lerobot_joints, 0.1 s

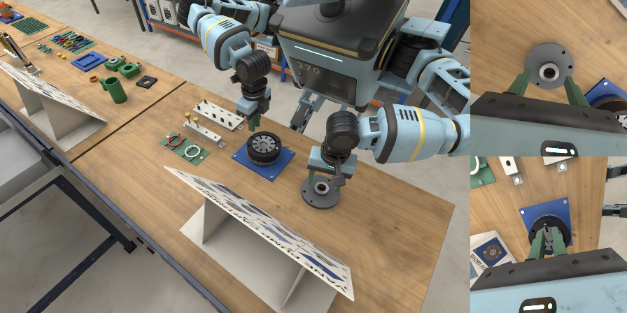R joints 146 19 -106 103 -69 78 -12, 462 -44 937, 0 0 -100, -100 -1 0, 16. L joints 130 48 -98 112 -86 86 -98, 486 224 878, 1 0 -100, 33 -94 0, 66. Torso joints 342. Base. Camera 939 324 1522, -45 -44 -77, -64 77 -7
{"right_j1.pos": 145.9, "right_j2.pos": 19.3, "right_j3.pos": -106.2, "right_j4.pos": 103.2, "right_j5.pos": -69.1, "right_j6.pos": 78.0, "right_j7.pos": -12.4, "right_grip.pos": 14, "left_j1.pos": 130.0, "left_j2.pos": 48.4, "left_j3.pos": -98.4, "left_j4.pos": 111.6, "left_j5.pos": -86.3, "left_j6.pos": 85.9, "left_j7.pos": -98.1, "left_grip.pos": 60, "t1.pos": 341.9, "forward.pos": 0.0, "left.pos": 0.0, "turn_left.pos": 0.0}

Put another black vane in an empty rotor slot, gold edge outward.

{"right_j1.pos": 146.4, "right_j2.pos": 27.8, "right_j3.pos": -107.1, "right_j4.pos": 109.2, "right_j5.pos": -70.6, "right_j6.pos": 79.0, "right_j7.pos": -14.7, "right_grip.pos": 14, "left_j1.pos": 130.0, "left_j2.pos": 48.4, "left_j3.pos": -98.4, "left_j4.pos": 111.6, "left_j5.pos": -86.3, "left_j6.pos": 85.9, "left_j7.pos": -98.1, "left_grip.pos": 60, "t1.pos": 341.9, "forward.pos": 0.2, "left.pos": -0.1, "turn_left.pos": 0.0}
